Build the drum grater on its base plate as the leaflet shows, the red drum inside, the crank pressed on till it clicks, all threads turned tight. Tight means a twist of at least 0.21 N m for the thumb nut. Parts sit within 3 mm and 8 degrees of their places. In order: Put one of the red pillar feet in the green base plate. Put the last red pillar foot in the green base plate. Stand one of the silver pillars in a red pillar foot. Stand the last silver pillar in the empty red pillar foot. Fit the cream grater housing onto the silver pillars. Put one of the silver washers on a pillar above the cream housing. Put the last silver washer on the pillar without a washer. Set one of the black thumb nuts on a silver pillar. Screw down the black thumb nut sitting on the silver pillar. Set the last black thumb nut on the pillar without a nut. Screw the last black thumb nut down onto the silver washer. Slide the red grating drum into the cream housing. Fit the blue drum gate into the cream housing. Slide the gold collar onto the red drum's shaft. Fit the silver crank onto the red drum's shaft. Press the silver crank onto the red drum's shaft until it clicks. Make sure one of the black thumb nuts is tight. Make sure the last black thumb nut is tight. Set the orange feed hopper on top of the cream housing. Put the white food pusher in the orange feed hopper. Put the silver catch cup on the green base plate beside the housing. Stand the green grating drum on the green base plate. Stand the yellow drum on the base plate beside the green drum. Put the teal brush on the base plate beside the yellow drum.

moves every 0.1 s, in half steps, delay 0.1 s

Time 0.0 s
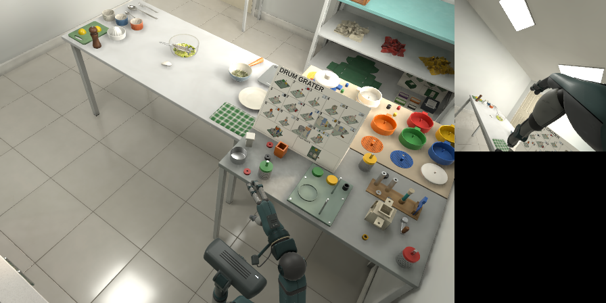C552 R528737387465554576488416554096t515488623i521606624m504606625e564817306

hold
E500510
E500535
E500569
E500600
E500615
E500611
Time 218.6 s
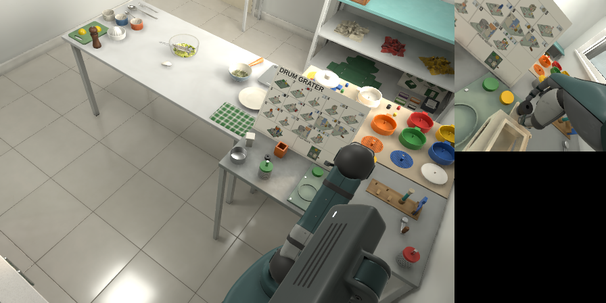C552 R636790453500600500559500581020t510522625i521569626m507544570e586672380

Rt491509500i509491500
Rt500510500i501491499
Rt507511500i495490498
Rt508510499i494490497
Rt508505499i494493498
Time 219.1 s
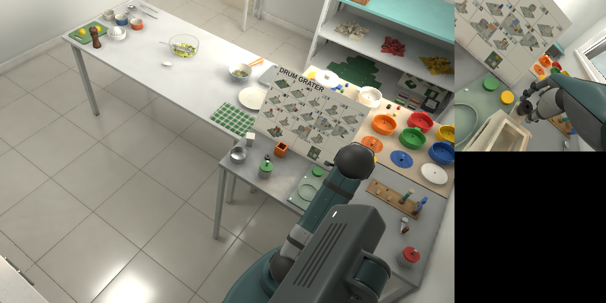C552 R636790453500600500559500581003t499533625i531559626m507544570e586672380

Rt509504499i495494498
Rt510503500i494495498
Rt511504499i493495497
Rt512504498i492495497
Rt512505498i491494497
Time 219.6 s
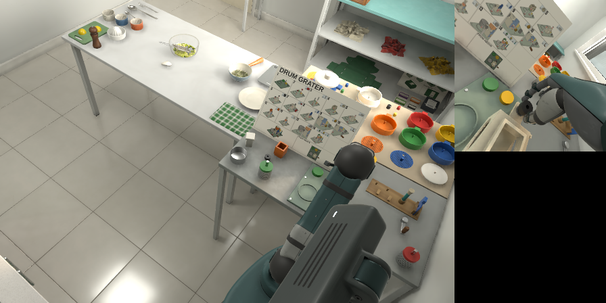C552 R636790453500600500559500581009t504529625i526562626m507544570e586672380

Rt512507498i492493498
Rt510508498
Rt508509498
Rt504498500i498503500
Rt503495500i499505500
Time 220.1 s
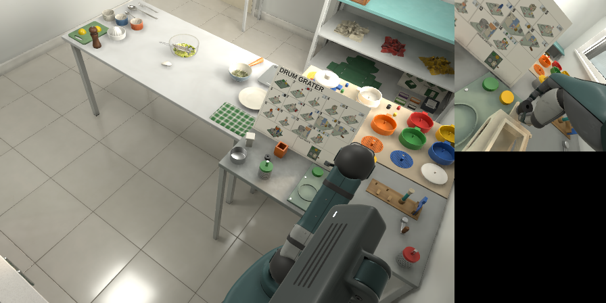C552 R636791453500600500559500581014t515526625i516565626m507544570e587672380

Rt500496500i500505500
R500500500t493498500i507502500
Rt485503500i514497500
Rt482507500i517493500
Rt487509500i512492500
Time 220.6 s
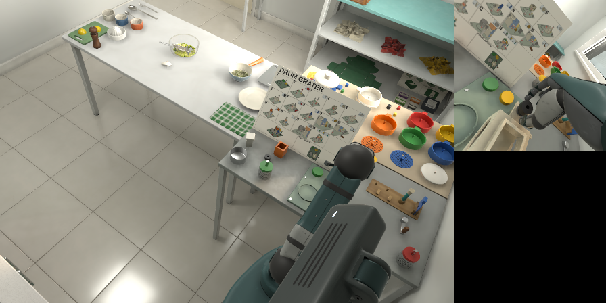C552 R636790453500600500559500581018t506523625i525568626m507544570e586672380

Rt496510500i504491499
Rt504511499i496490498
Rt508511499i493490497
Rt508506500i494493498
Rt509504500i495494498
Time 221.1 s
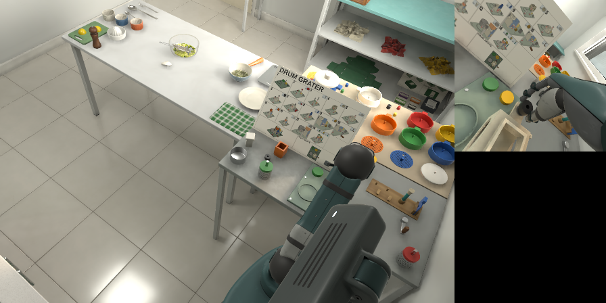C552 R636791453500600500559500581002t499534624i530559625m507544570e587672380

Rt509503500i494495498
Rt510504499i493495498
Rt511504498i492495497
Rt512505498i492494497
Rt512506498i493493497
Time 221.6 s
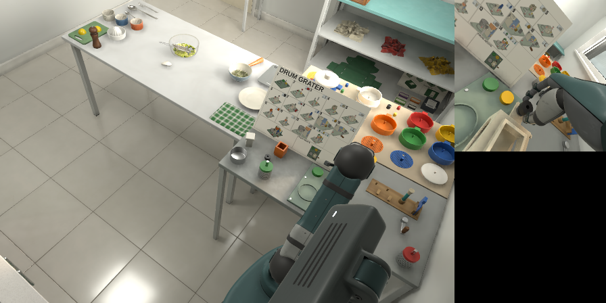C552 R636791453500600500559500581010t505528625i523563626m507544570e586672380

Rt511508498i494492498
Rt509509498i497492498
Rt505499500i498502500
Rt503496500i499505500
Rt502495500i499505500
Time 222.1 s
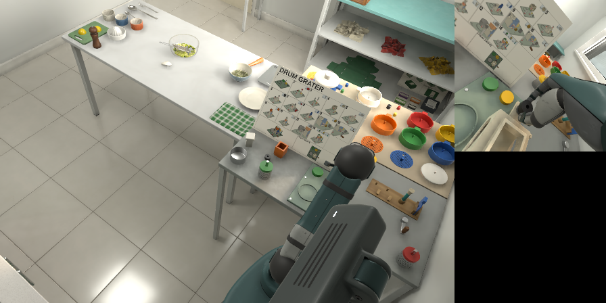C552 R636791453500600500559500581015t515525625i515566626m507544570e587672380

Rt496497500i504503500
Rt487501500i511499500
Rt482506500i516494500
Rt484509500i515492500
Rt492510499i507491499
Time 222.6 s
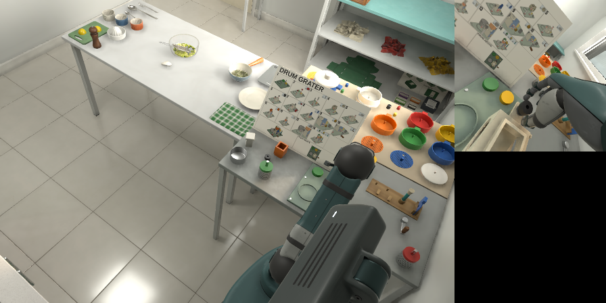C552 R636790453500600500559500581016t502524625i528566626m507544570e586672380

Rt502510499i499491498
Rt508511500i494490498
Rt509506500
Rt508504500i495494498
Rt509504500i495494498
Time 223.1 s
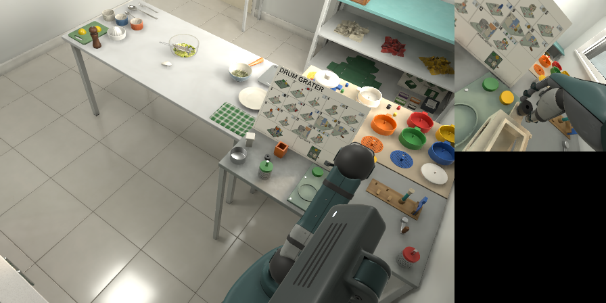C552 R636790453500600500559500581003t500533625i530559626m507544570e586672380

Rt509504499i493495497
Rt511504499i493495498
Rt512505498i492495497
Rt512506498i492494498
Rt512507498i493493498
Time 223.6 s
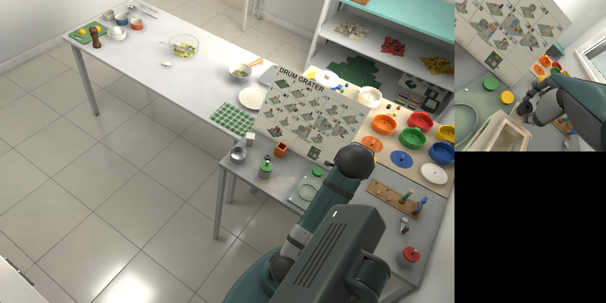C552 R636791453500600500559500581011t507528625i523563626m507544570e587672380

Rt510509498i495492498
Rt506499500i496501500
Rt504497500i498503500
Rt503495500i499505500
Rt499497500i502504500
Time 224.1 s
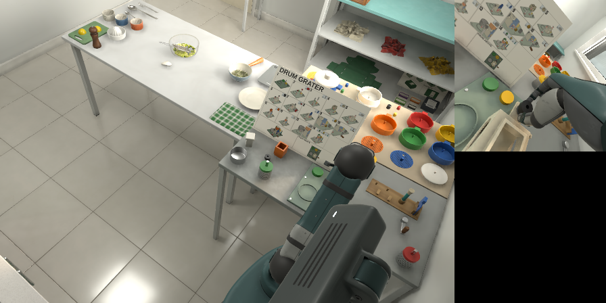C552 R636791453500600500559500581017t516524625i515567626m507544570e587672380

Rt490499500i508501500
Rt484504500i515496500
Rt482508500i516492500
Rt489509499i510492499
Rt498510500i502491499
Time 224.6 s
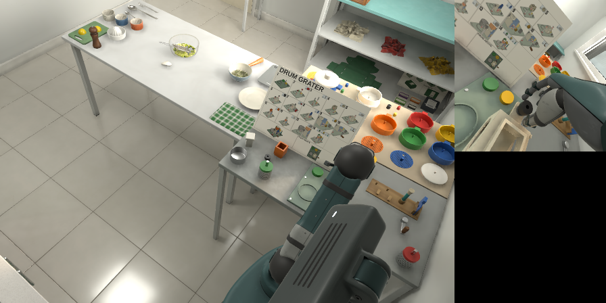C552 R636790453500600500559500581014t499525625i531565626m507544570e586672380

Rt506511499i496490498
Rt508510499i494490498
Rt508505500i495493498
Rt508504500i494494498
Rt510503500i494495498
